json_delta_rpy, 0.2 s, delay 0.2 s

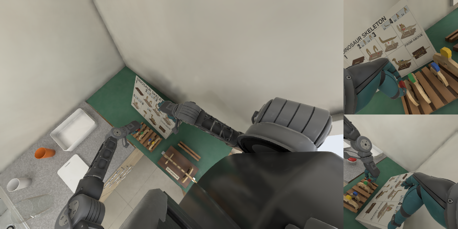R 343 -183 336, 0 0 -100, 100 0 0, 96, tips 15 -12 123, 21 106 124, 4 106 125, -13 107 122. L 486 -17 107, 0 0 -100, -1 100 0, 7, tips 15 -32 124, 16 -65 125, 7 -44 70, -10 -41 62. Base. Camera 193 -40 976, 20 -24 -95, -77 -64 0

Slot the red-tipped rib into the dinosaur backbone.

{"left": {"position": {"x": -0.2, "y": -0.1, "z": 9.7}, "grip": 0.00, "middle": {"middle_x": 0.0, "middle_y": 0.0, "middle_z": -1.5}, "ring": {"ring_x": 0.0, "ring_y": -0.6, "ring_z": -0.9}}}
